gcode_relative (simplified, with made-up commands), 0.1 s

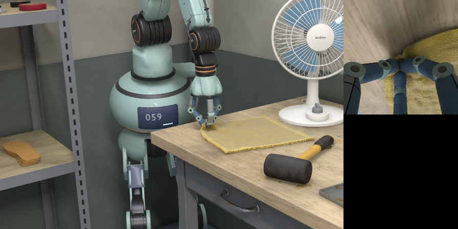R 377 118 825, 1 0 -100, 43 90 0, 4, tips 0 -12 143, 9 3 142, -8 4 142. Camera 1977 -165 1337, -95 11 -28, 12 99 -5

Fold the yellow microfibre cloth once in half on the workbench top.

G91 G1 X7.5 Y4.0 Z8.9 A-0.4 B0.7 C-2.7 S22.1
